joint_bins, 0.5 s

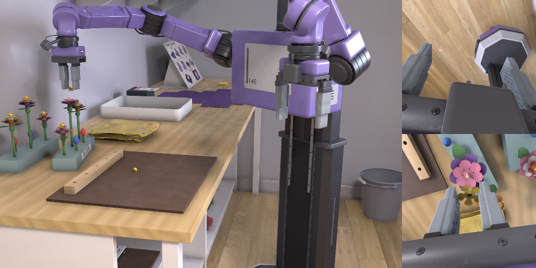R joints 123 45 53 63 80 110 -56, 599 -400 237, 0 1 -100, 51 -86 0, 28. L joints 155 -13 -36 103 49 -78 -20, 456 401 254, 0 0 -100, 0 -100 0, 94. Torso joints 711. Base. Camera 1256 1040 484, -62 -75 -26, -77 64 0

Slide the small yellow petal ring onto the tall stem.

118 121 130 120 131 123 128 72 128 128 128 128 128 128 128 255 128 128 128 128
